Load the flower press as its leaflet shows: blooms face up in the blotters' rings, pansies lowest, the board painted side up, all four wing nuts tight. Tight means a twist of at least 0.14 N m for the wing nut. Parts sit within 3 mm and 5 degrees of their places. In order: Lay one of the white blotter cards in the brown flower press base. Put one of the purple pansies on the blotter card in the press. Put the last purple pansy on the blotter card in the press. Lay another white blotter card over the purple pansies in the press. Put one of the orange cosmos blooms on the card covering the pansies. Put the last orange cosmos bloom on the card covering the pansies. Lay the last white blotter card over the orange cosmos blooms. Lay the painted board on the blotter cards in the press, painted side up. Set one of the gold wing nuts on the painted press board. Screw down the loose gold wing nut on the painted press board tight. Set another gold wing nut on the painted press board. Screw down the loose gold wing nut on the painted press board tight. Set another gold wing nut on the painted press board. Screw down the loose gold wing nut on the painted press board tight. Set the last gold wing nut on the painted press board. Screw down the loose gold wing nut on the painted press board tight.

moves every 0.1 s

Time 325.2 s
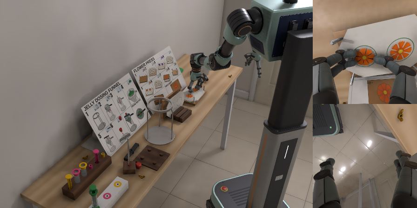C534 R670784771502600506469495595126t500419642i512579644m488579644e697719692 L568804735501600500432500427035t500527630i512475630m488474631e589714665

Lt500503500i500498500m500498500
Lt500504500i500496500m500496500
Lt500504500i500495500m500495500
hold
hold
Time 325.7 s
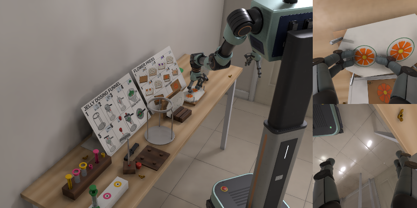C534 R670784771502600506469495595126t500419642i512579644m488579644e697719692 L568804735500600500432500427045t500532629i512470630m488469631e589714665

hold
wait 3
L501489499
L501479499
L501475498
L500477498
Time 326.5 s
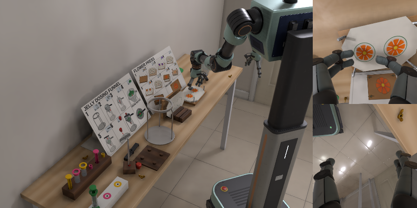C534 R670784771502600506469495595126t500419642i512579644m488579644e697719692 L568797735500600500432500426045t500532630i512469630m488469631e591716662

L500486499
L500494500
hold
hold
hold
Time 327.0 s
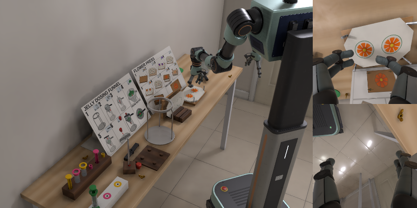C534 R670784771503600506469495595126t500419642i512579644m488579644e697719692 L568794735500600500432500427045t500532630i512469630m488469631e591716661

Lt500505506i500495506m500495505
Lt500514512i500481514m500482513
Lt500533516i500467516m500467516
Lt500532511i500465509m500465509
Lt500527503m500477503
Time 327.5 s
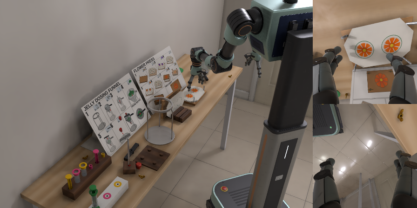C534 R670784771502600506469495595126t500419642i512579644m488579644e697719692 L568794735501600500432500427116t500565647i512432647m488432647e591716661

Lt500514499i500489500m500489500
Lm500497500
Li500499500
L499497498t500495500i500505500m500505500
L492487492501494500500t500488500i500512500m500512500
L483475484501491499500t500488500i500511500
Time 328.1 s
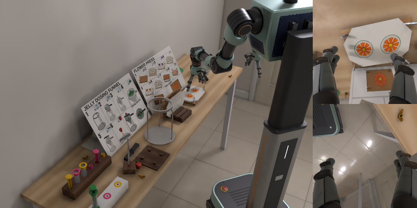C534 R670784771502600506469495595126t500419642i512579644m488579644e697719692 L567792734501600500434501424120t500569646i512432647m488432647e591717659

L478468475501504499500t500490499i500510499m500510499
L478466470501522499500t500493499i500510499m500510499
L480468467501533500500t500495500i500511500m500511500
L483472469501537500500t500495500i500512500m500512500
L485475468500539501500t500494500i500513500m500512500
